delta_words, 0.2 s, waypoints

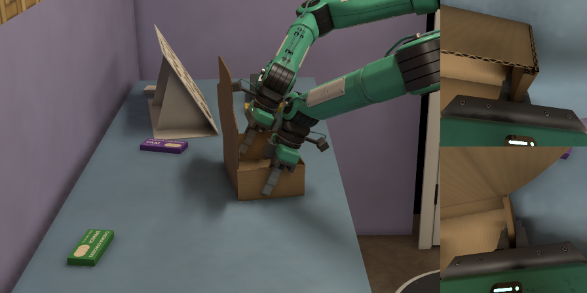R 35 686 1758, -47 88 -6, -13 0 99, 9. L 84 699 1522, -41 91 -5, 14 1 -99, 9. Base. Camera 727, -1 36 93, 100 4 0

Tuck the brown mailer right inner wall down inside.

R down 22 tipaway 0 close 3 L down 9 near 2 tipleft 2 close 2 B500500500
